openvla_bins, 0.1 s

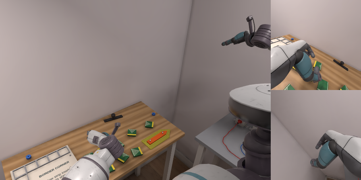R 528 -273 1103, -55 11 83, 76 -34 55, 30, tips 21 23 153, 22 93 154, 9 54 93. L -177 252 1064, 15 19 97, 98 13 -17, 26, tips 24 -26 133, 25 -91 135, 8 -54 93. Base. Camera 911, 3 -85 -52

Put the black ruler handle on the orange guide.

125 135 140 127 123 132 65 128 128 128 128 128 128 128 128 128 128 128 128 128 128 128 56 128 128 128 128 128 128 128 128 128 128 128 128
